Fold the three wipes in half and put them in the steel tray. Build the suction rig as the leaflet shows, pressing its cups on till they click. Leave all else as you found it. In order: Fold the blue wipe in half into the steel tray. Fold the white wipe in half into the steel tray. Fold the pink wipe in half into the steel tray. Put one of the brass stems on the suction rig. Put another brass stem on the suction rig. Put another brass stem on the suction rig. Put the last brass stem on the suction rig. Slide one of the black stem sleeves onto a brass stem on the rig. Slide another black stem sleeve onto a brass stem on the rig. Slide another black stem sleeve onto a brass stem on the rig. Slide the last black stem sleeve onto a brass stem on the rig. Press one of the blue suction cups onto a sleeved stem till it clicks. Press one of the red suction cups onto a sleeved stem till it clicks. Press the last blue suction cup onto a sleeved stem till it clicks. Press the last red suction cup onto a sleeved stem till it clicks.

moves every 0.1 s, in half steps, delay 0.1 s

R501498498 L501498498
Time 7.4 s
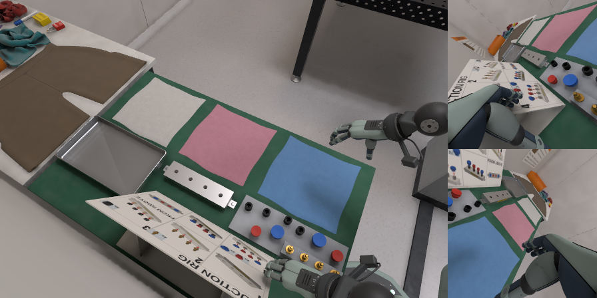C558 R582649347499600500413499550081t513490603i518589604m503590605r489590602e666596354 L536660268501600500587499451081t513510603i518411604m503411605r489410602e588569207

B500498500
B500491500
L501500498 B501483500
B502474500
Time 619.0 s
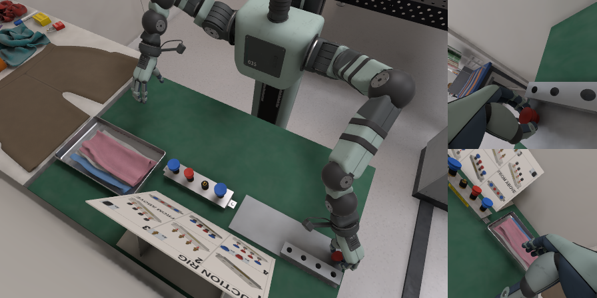C558 R439654404500600500450500414081t512489603i518588605m504590605r489590602e432600488 L575691285500600500453500588020t512477604i520445605m506445604r492466550e591606358

hold
Li499507498m499505498r500499498
hold
hold
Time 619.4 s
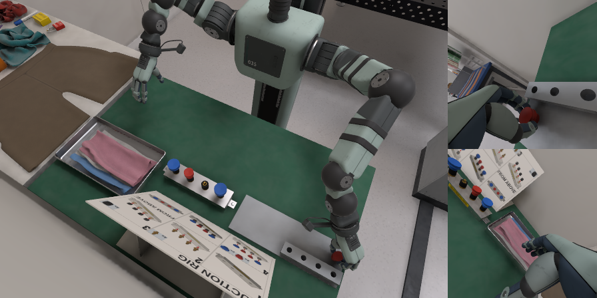C558 R439654404500600500450500414081t512489603i518588605m504590605r489590602e432600488 L575691285500600500453500588019t513477604i520445605m505445604r492466548e591606358

hold
Lm500505499r500499499
hold
hold
hold
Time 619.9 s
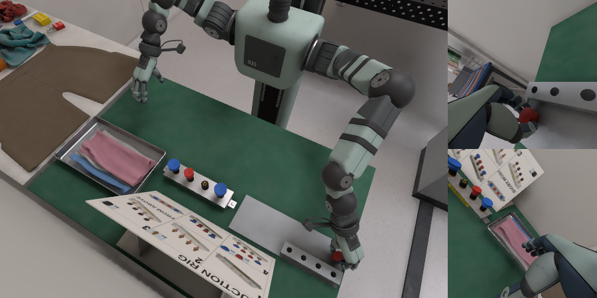C558 R439654404500600500450500414081t512489603i518588605m504590605r489590602e432600488 L575691285500600500453500588019t513477604i520445605m505445604r491464547e591606358

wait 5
Lt500488497
hold
L502496501
L502486501
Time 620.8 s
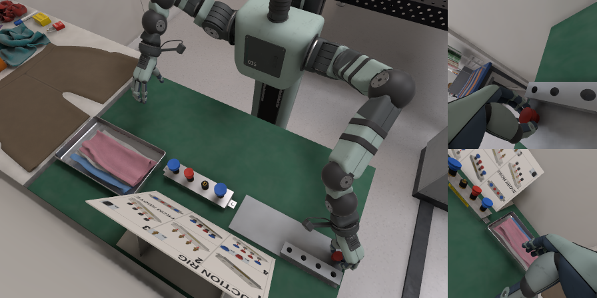C558 R439654404500600500450500414081t512489603i518588605m504590605r489590602e432600488 L575691285500600500453500588019t512477604i520446605m505445605r491464547e591606358

L501472503
L491456511
L480446520
L469454525
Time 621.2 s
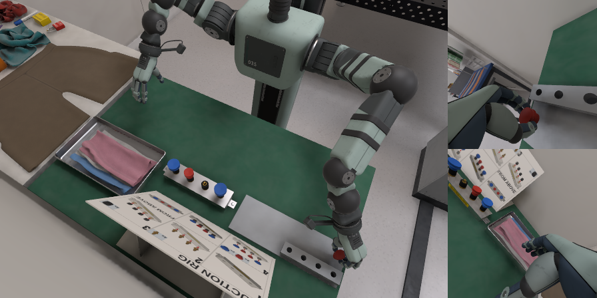C558 R439654404500600500450500414081t512489603i518588605m504590605r489590602e432600488 L575686286500600500453500588019t512476604i520446605m505445605r491464547e591603360

L461470527500502500500
L455480528501508498500e486490507
L450484529501514498500
L449486531500518500500
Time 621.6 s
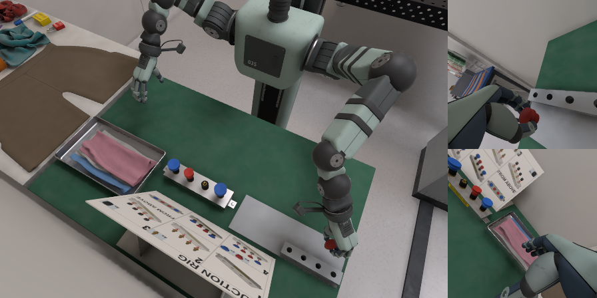C558 R439654404500600500450500414081t512489603i518588605m504590605r489590602e432600488 L566679291500600500456500590019t512476604i520446605m505445605r491464547e589598363

L446486532500522500500
L442488534500524500500
L441490535500526500500
L439492534502528501500
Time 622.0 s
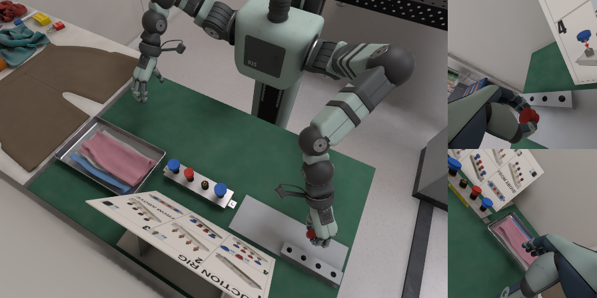C558 R439654404500600500450500414081t512489603i518588605m504590605r489590602e432600488 L556676297501600500468500595019t512476604i520446605m505445605r491464547e587595365

L439492534502528501500
L441490535499528502500
L441490535499526502500
L442492534500526500500
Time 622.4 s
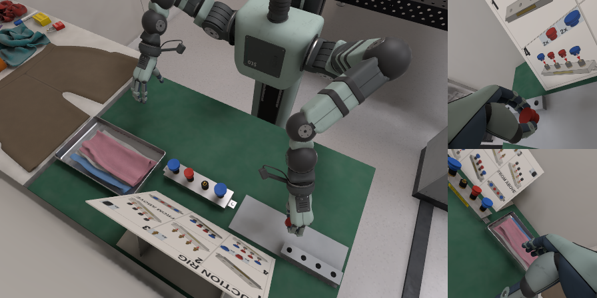C558 R439654404500600500450500414081t512489603i518588605m504590605r489590602e432600488 L541675305500600500491500600019t512476604i520446605m505445605r491464547e584592367

L445492533500526500500
L446490532500528500500
L446488532500530500500
L446490532502530501500
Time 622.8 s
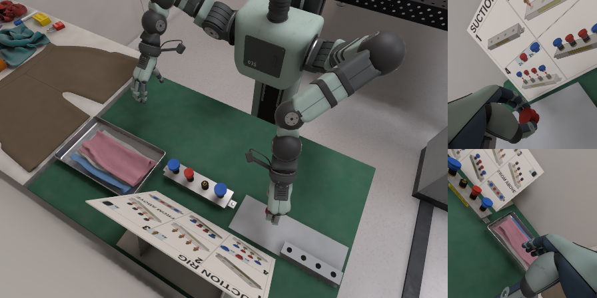C558 R438654404500600500450500414081t512489603i518588605m504590605r489590602e432600488 L528673312500600500511500599019t512476604i520446605m505445605r491464547e581590369

L445490533502532501500
L445490533500530500500
L446490532499528502500e484502499
L446494532500526500500e481506497
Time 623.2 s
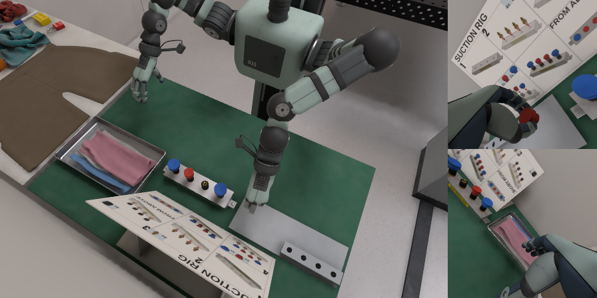C558 R439654404500600500450500414081t512489603i518588605m504590605r489590602e432600488 L516671319500600500534500594019t512476604i520446605m505445605r491464547e578589371

L446494532500522500500
L443496532500514500500
L443496532501508503500
L442498534
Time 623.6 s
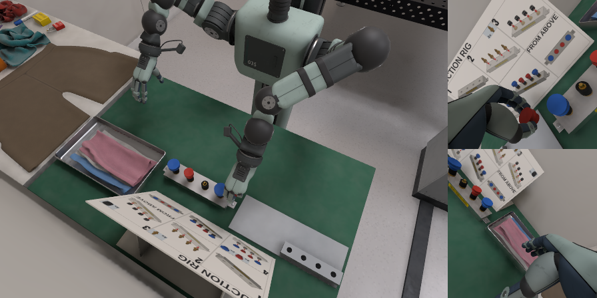C558 R439654404500600500450500414081t512489603i518588605m504590605r489590602e432600488 L503670325501600500548500588019t512476604i520446605m505445605r491464547e572589371

L442500534500500500500
L443502532
L447504530
L460516524
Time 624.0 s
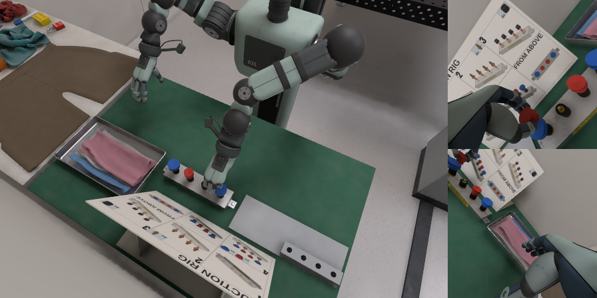C558 R438654404500600500450500414081t512489603i518588605m504590605r489590602e432600488 L490670332501600500549500587019t512476604i520446605m505445605r491464547e561590375

L475526517
L485528512
L493526507
L499514504
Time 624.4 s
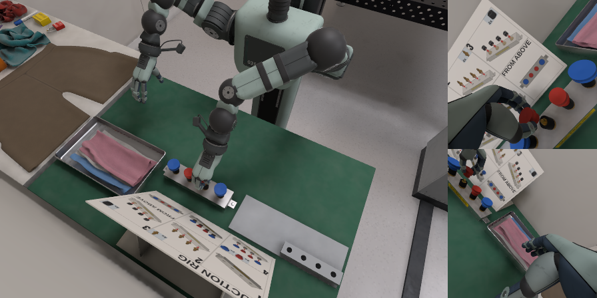C558 R438654404500600500450500414081t512489603i518588605m504590605r489590602e432600488 L483675336501600500549500587019t512477604i520446605m505445605r491464547e553593376

L501504503
hold
Lt503487497
hold
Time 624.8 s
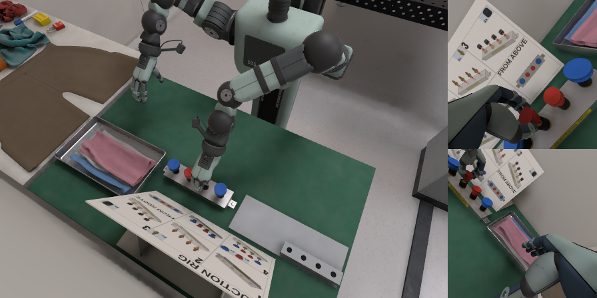C558 R438654404500600500450500414081t512489603i518588605m504590605r489590602e432600488 L482677336500600500549500587022t512478604i520445605m505444605r491464547e552594375

hold
L506498499
hold
L506498499
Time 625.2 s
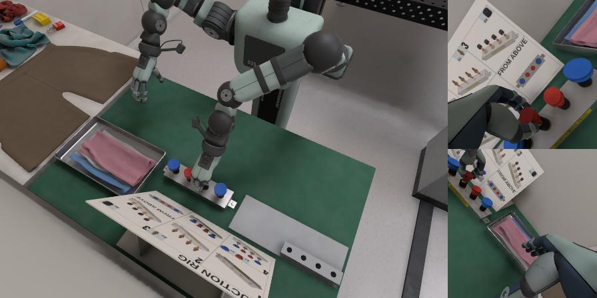C558 R438654404500600500450500414081t512489603i518588605m504590605r489590602e432600488 L482677336500600500549500587023t513480605i520444605m505444605r491464547e553594375

hold
hold
Lt501485496
hold
hold
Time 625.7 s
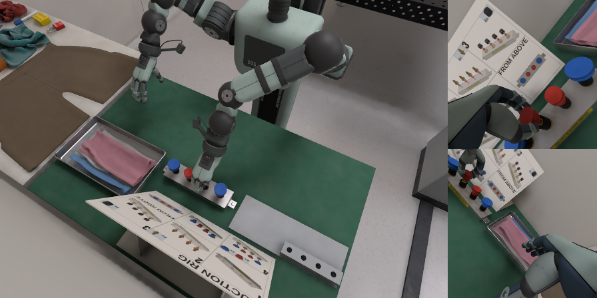C558 R438654404500600500450500414081t512489603i518588605m504590605r489590602e432600488 L483677336500600500549500587023t513480605i520444605m505444605r491464547e553594375

hold
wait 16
Lt500485496i499507499
hold
hold
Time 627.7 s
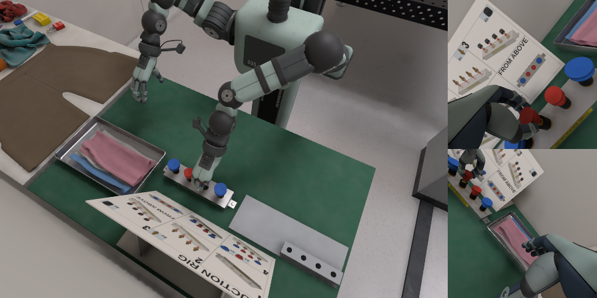C558 R438654404500600500450500414081t512489603i518588605m504590605r489590602e432600488 L483677336500600500549500587023t512479604i520444605m505444605r491464547e553594375

hold
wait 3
L503500502
L504500505498500499500
L504500505
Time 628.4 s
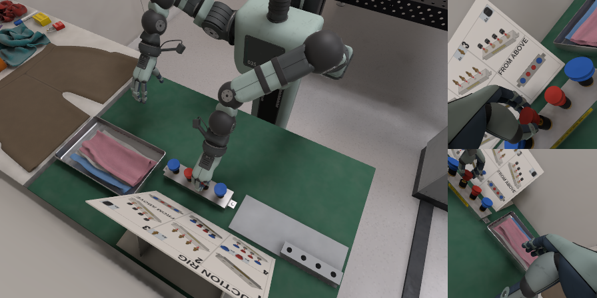C558 R438654404500600500450500414081t512489603i518588605m504590605r489590602e432600488 L483677336500600500549500587023t512479604i520444606m505444605r491464547e553594375

L503500502498500499500
L503504502
L504506501
L504504501
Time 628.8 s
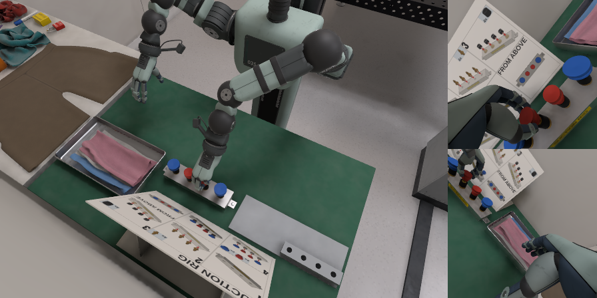C558 R438654404500600500450500414081t512489603i518588605m504590605r489590602e432600488 L483677337501600499549500587023t512479604i520444606m505444605r491464547e552594376

L504504501
L502504501
L502504501
L502504501
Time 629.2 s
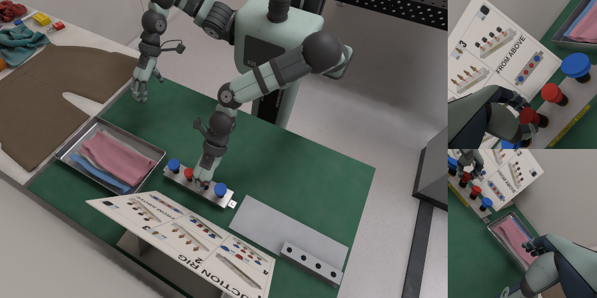C558 R438654404500600500450500414081t512489603i518588605m504590605r489590602e432600488 L483679337501600499549500587023t512479604i520444606m505444605r491464547e552595375

L504504501t502486497i499508498
L504504501
hold
L502504501
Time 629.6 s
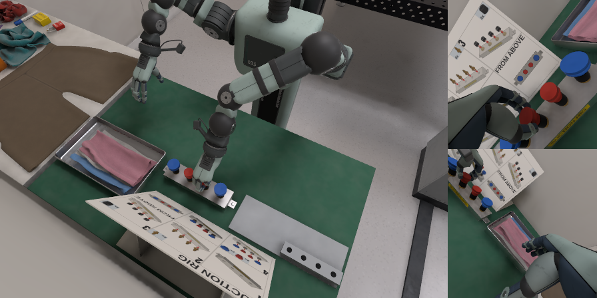C558 R438654404500600500450500414081t512489603i518588605m504590605r489590602e432600488 L483680337501600499549500587023t512480605i520444606m505444605r491464547e552595375

L502506501
L503498499i499507498m500505498
L502498501
L502500501
